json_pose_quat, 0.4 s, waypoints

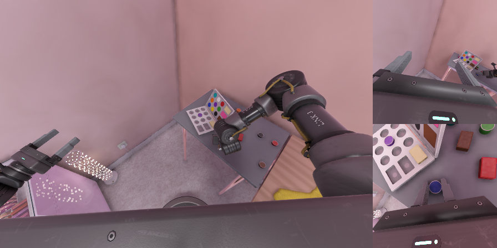R 497 -219 21, 65 -9 -76, -14 -99 0, 31. L 391 435 255, 91 -41 -7, -40 -91 9, 110. Camera 125 -4 649, 61 -3 -79, -6 -100 0
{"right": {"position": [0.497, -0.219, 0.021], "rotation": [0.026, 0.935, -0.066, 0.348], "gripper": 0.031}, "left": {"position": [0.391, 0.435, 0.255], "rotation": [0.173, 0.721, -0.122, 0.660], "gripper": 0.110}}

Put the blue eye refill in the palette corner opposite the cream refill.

{"right": {"position": [0.497, -0.219, 0.026], "gripper": 0.020}, "left": {"position": [0.391, 0.436, 0.255]}}
